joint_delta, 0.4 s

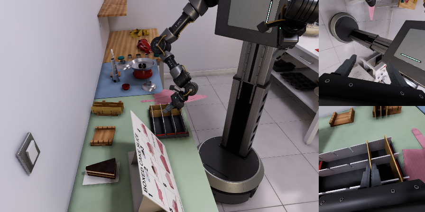R joints 39 32 -106 95 -13 -93 -30, 409 -291 46, 54 -49 -68, -67 -74 0, 2. L joints 122 39 -110 108 -71 68 -74, 376 202 567, -61 -35 -71, -61 -35 70, 80. Torso joints 915. Base. Camera 1207 404 851, -59 -55 -59, -67 74 -3

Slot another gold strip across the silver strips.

R500499500498500501500512 B500500500
